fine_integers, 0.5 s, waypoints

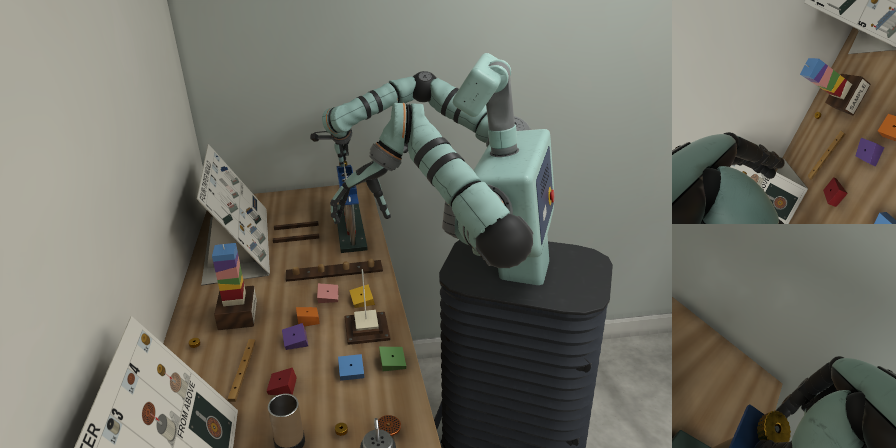R 585 -197 1051, -1 1 -100, 28 -96 -1, 11, tips 13 24 104, 13 56 105, 6 38 53. L 247 421 1222, -9 20 -98, -93 -37 1, 81, tips 13 10 103, 18 -89 104, 3 -90 105. Base. Camera -176 1335 1748, 41 -78 -47, -90 -42 -9
58535,-19708,105104,-31042,-4369,82,1074,1298,2351,10392,1261,5604,10509,569,3765,5296,24715,42116,122177,-24926,16964,2788,8060,1268,1030,10332,1783,-8903,10426,345,-8952,10525,0,0,0

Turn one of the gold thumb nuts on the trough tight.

58543,-19652,105101,-31408,-258,1,0,1545,3688,10035,1485,4204,10096,570,3719,5326,24724,42064,122214,-24916,16967,2780,8060,1268,1029,10332,1783,-8901,10427,345,-8951,10525,3,4,3
